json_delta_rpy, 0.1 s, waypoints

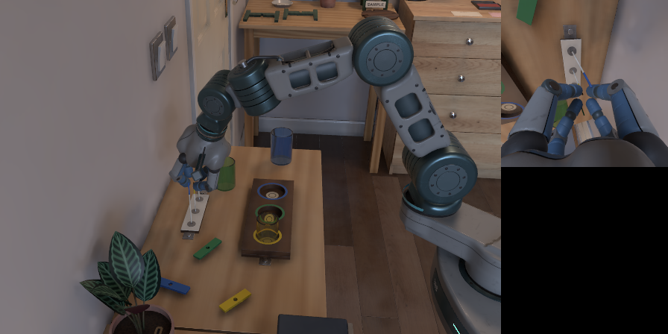R 641 -269 99, 26 -35 -90, 53 -73 44, 16, tips 0 -18 157, 18 0 156, 0 17 157, -18 0 156. Base. Camera 571 705 714, -5 -85 -52, -100 5 0

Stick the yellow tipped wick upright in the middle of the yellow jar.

{"arm": {"position": {"x": -0.6, "y": 0.2, "z": -3.3}, "rotation": {"roll": 0.0, "pitch": -0.1, "yaw": 0.0}, "grip": 0.11, "thumb": {"thumb_x": 0.0, "thumb_y": -1.2, "thumb_z": 0.8}, "index": {"index_x": 1.6, "index_y": 0.0, "index_z": 0.8}, "middle": {"middle_x": 0.0, "middle_y": 1.8, "middle_z": 0.8}, "ring": {"ring_x": -1.6, "ring_y": 0.0, "ring_z": 0.8}}}
